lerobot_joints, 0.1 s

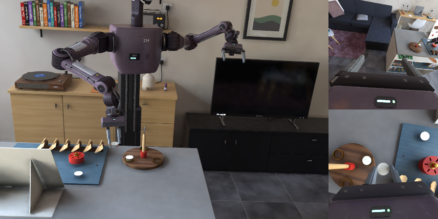R joints 77 52 -98 97 -54 -28 -50, 562 -243 102, 42 -3 -91, -5 -100 1, 37. L joints 104 139 -72 109 -76 41 -122, 274 552 420, 79 -30 -53, -32 -95 5, 110. Torso joints 893. Base. Camera 2029 -567 855, -87 34 -36, 34 94 5
{"right_j1.pos": 77.2, "right_j2.pos": 52.3, "right_j3.pos": -98.0, "right_j4.pos": 97.4, "right_j5.pos": -54.0, "right_j6.pos": -27.8, "right_j7.pos": -49.5, "right_grip.pos": 33, "left_j1.pos": 104.2, "left_j2.pos": 138.8, "left_j3.pos": -72.1, "left_j4.pos": 108.6, "left_j5.pos": -75.6, "left_j6.pos": 40.9, "left_j7.pos": -122.3, "left_grip.pos": 100, "t1.pos": 893.4, "forward.pos": 0.0, "left.pos": 0.0, "turn_left.pos": 0.0}

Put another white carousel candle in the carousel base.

{"right_j1.pos": 75.9, "right_j2.pos": 47.7, "right_j3.pos": -98.2, "right_j4.pos": 99.4, "right_j5.pos": -52.8, "right_j6.pos": -28.8, "right_j7.pos": -52.6, "right_grip.pos": 28, "left_j1.pos": 104.2, "left_j2.pos": 138.9, "left_j3.pos": -72.1, "left_j4.pos": 108.6, "left_j5.pos": -75.6, "left_j6.pos": 40.9, "left_j7.pos": -122.3, "left_grip.pos": 100, "t1.pos": 893.4, "forward.pos": 0.0, "left.pos": 0.1, "turn_left.pos": 0.0}
